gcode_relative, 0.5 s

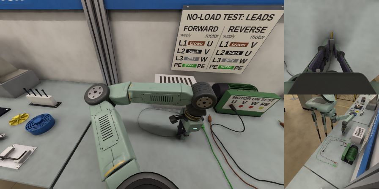R 514 -150 19, 0 0 -100, -98 -20 0, 13. Base. Head 7 40. Camera 241 10 477, 76 9 -64, 12 -99 0

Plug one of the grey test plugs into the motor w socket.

G91 G1 X-41.5 Y-24.7 Z43.7 A-0.1 B-0.1 C-1.3 S0.3
